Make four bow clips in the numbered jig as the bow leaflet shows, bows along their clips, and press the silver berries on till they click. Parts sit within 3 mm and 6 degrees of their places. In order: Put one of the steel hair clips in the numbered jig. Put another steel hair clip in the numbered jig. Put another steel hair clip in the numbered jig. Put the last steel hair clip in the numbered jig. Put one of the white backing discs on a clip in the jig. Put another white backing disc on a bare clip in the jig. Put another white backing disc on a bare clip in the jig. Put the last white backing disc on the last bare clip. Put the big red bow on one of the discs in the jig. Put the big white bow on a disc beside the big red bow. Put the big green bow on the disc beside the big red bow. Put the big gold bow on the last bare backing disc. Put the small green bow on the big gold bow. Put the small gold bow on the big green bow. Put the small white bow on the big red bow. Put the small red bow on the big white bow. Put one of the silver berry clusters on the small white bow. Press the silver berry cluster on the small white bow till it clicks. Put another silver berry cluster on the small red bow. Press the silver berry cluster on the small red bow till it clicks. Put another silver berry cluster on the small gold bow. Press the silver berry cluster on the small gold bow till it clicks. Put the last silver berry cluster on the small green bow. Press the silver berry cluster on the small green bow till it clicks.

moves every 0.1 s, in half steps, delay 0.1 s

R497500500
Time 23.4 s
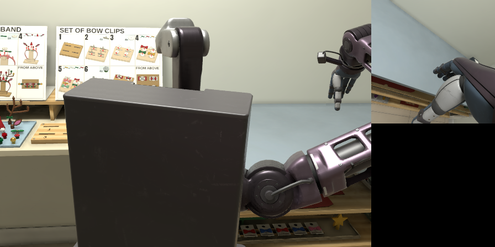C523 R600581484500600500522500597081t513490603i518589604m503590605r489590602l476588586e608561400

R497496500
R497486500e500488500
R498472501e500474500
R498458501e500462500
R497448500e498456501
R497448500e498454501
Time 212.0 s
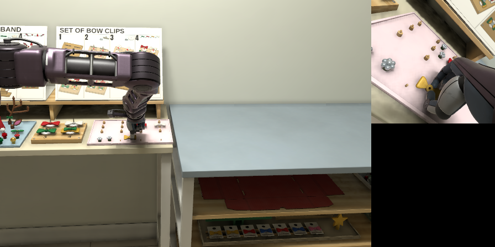C523 R455646556499600500490500599001t515528590i516546591m506536559r492534552l482533547e472564480

Ri500499500
Rt500501500
Rt500499500i500501500
Rt500496500i500503499
Rt500494500i500505499
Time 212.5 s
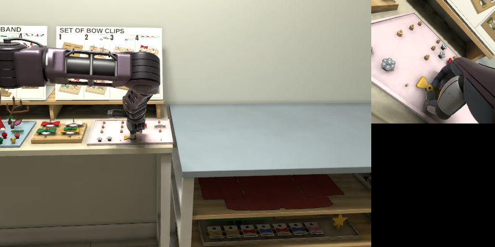C523 R455646555499600500490500599002t514527590i516548591m506536559r492534552l482533547e472564480

Rt500494501i499509500m500500502r500500502l500500501
Rt500498501i499507501m500500503
Rl500499502
Rt500501500r500500502l500500501
Rm500500501l500500501
Rl500500501
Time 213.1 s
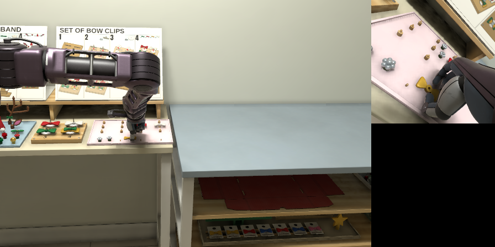C523 R455646555499600500490500599011t514523591i515556592m506536562r492534555l482533550e472564480

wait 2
R497486500
R497476500
R497470500
R497474500
hold
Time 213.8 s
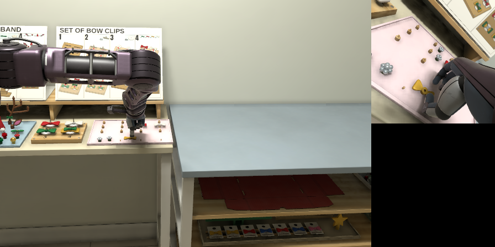C523 R455641556500600500490500599011t514523591i515556592m506536562r492534555l482533550e472562478

R499494498
hold
R497498500
hold
R497504500499502498500
R496516498499506498500
R496522498500508500500
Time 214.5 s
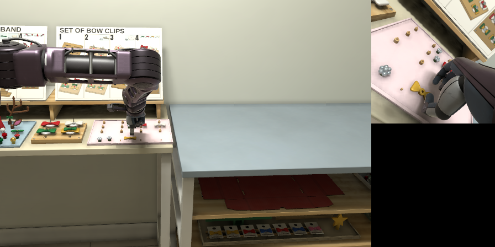C523 R455641555500600500491500600011t514523591i515556592m506536562r492534555l482533550e472562478

R496522498
R499516498
R499514498
R497510500
hold
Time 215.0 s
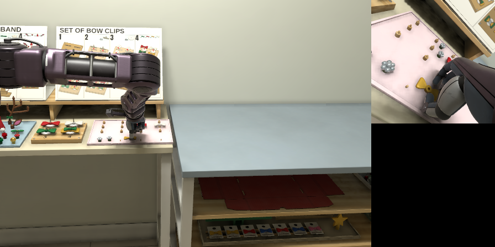C523 R454646555500600500494500600011t514523591i515556592m506536562r492534555l482533550e472565479

R497500500
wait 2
Rt500505500i500495500
R497498500499500498500
Ri500495500
Ri501495500
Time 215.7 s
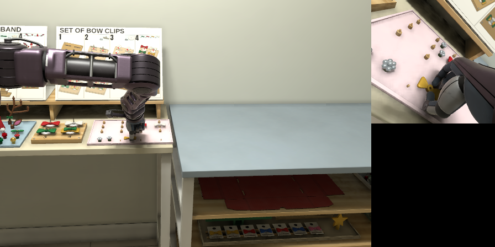C523 R454646555500600499494501600004t514527591i515551592m506536562r492534555l482533550e472565479

Rt500501500i501495500
Rt500496500i501495500
Rt500498500i500498500
Rt500502499i500499499m500500499r500500499l500500499
R500494500i500499499m500500498r500500498
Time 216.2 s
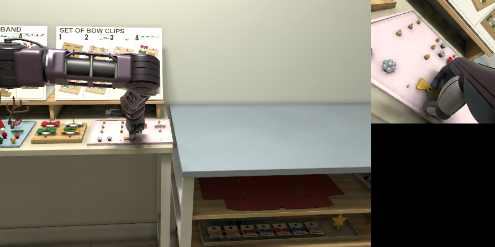C523 R454646555500600499494501600003t514526591i516547592m506536562r492534555l482533550e472565479

R499484498i500498499l501500498
R499476498m500500498r500500498
R497472500i500497499m500500498l500501498
R497478500t501503499r500500498
R497486500
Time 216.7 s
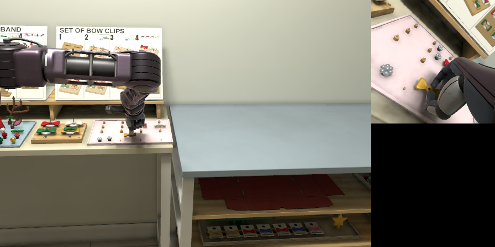C523 R454641555500600500494500600001t514527591i515546592m506536559r492534552l482534547e472563478

hold
hold
hold
R474496500
R447492502
R416488502
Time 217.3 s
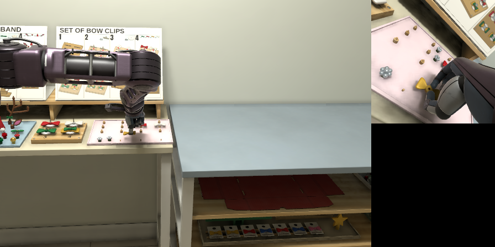C523 R451641555500600499494501600001t515527591i515546592m506536559r492534552l482534547e472563478

R398486501498500501500e493508532
R388486502496500501500
R386484503496498501500
R385484502496498501500
R383484503
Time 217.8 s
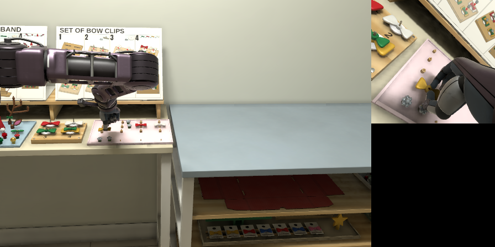C523 R426637555500600497493503600001t515527591i515546592m506536559r492534552l482534547e469566489

R383484503496500501500e467510579
R385486502
R385484502496500501500
R388486502
R395486501e438512579
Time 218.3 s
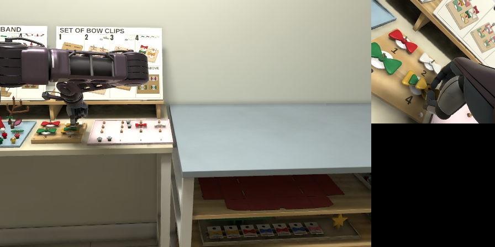C523 R398633556499600494493506600001t515527591i515546592m506536559r492534552l482534547e458570509

R408488501498498501500e440494572
R432494502e452478558
R454500501e462478542
R476502499e478484523
Re489496509
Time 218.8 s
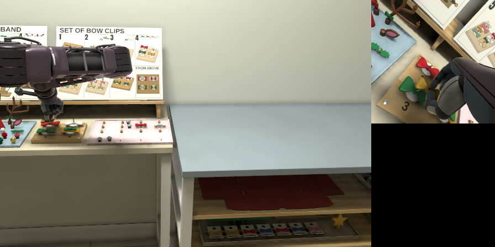C523 R380632556498600493493507599001t515527591i515546592m506536559r492534552l482534547e447567522

hold
hold
hold
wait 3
R499506498502496506500
R499512498503492513500
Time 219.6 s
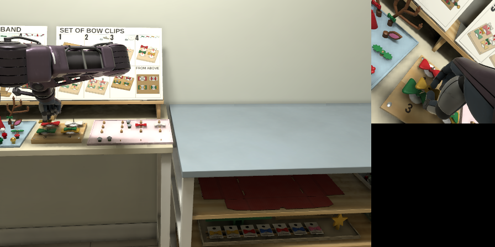C523 R380632556498600493492507599001t515527591i515546592m506536559r492534552l482534547e447568522

R499516498504490515500t499503499
R499514498505492512500
R497512500
R498510501
R500508503
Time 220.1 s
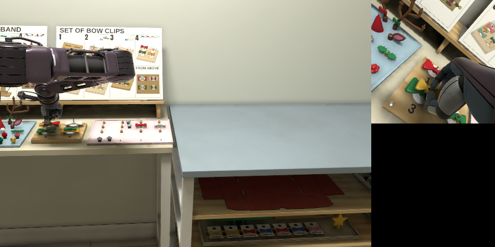C523 R380636556489599495486503599001t514527591i515546592m506536559r492534552l482534547e450571518

R501506502
R500506500
hold
R497502500
hold
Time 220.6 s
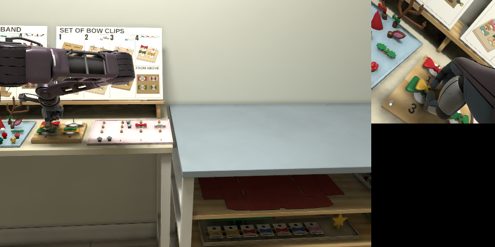C523 R380637556489599495486503599001t514527591i515546592m506536559r492534552l482534547e450572517

hold
hold
R497508497501508502500
R497516497500516503500
R497516497500514503500
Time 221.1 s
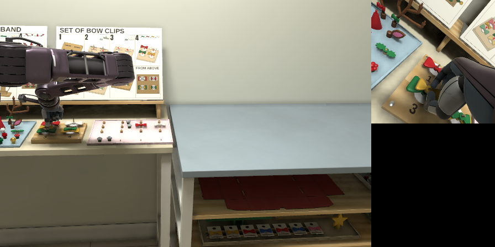C523 R380639556488599496491503600001t514527591i515546592m506536559r492534552l482534547e450575517

hold
hold
hold
Rt500501499i500499499
Rt500500499i500499500
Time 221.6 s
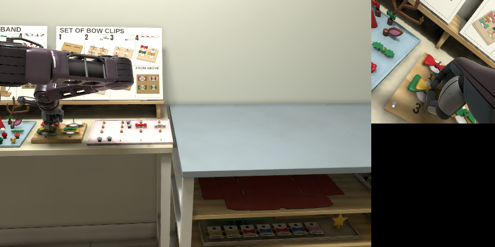C523 R380640556487599496494503600001t514527591i515546592m506536559r492534552l482534547e450576517

Rt500498500i500502500
Rt500495501i499505500
Rt500494501i499509500m500500501r500500501l500500501
Rt501498500i499507500m500500502r500500502
Rt501501500i500503500m500500503
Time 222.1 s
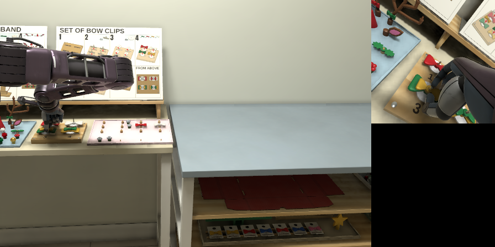C523 R380640556487599496494503600010t514522591i515554592m506536560r492534552l482534547e450576517

Rr500500502l500500501
Rl500500501
Rr500500502l501499502
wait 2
R497486500m499500501
R497472500
R499466498
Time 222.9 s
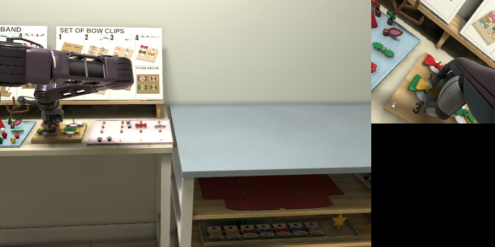C523 R380638556487599496494503600008t514524591i515554592m505536562r492534555l482533550e450574517

R499472498
R499482498e501480504
Re498488504
hold
hold
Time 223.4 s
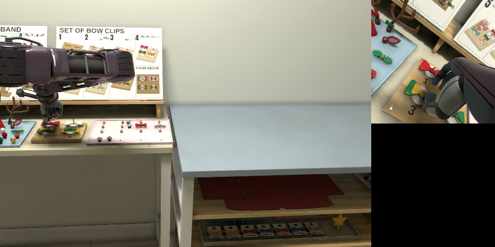C523 R380633556487599496494503600008t514524591i515554592m505536562r492534555l482533550e450571518

hold
Ri499501501
Rt500494506i499508508m500501509
Rt500482513i500520513m499511528
Rt501471512i504529510m499537540
Rt500473505i504524503m500549531
Rt498483500i505513499m501537513
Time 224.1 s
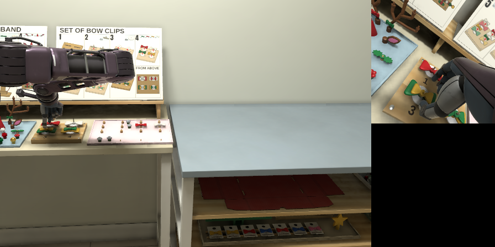C523 R380633556487599496494503600054t515502605i516580606m504557600r492534555l482533550e450571518

Rt498492498i503505499m502522501
Rm501509500
Rt499499500i501501500
hold
hold
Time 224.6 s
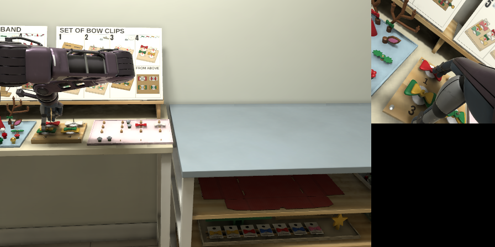C523 R380633556487599496494503600081t513489603i520589604m505589605r492534555l482533550e450571518

hold
hold
R514490504t500511501i500485501m500488500
R532480510
R561484517502498499500t500514500i500487500m500489499
R583496522502498496500t500512500i500489500m500489500
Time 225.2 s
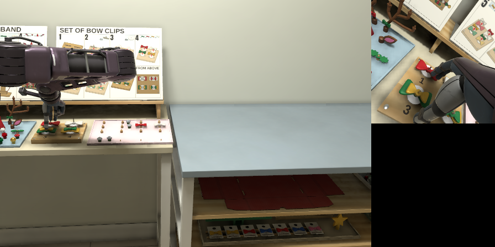C523 R384631557487599496494503600065t512500605i520575605m505579605r492534555l482533550e455568514

R598504525502498496500t500513500i500488500m500488500
R600506527502498496500t500514500i500488500m500488500e538474448
R603506527502498496500t500513500i500489500m500488500
R603504527501496494500i500495500m500490500
R603504527t500503500i500496500m500495500
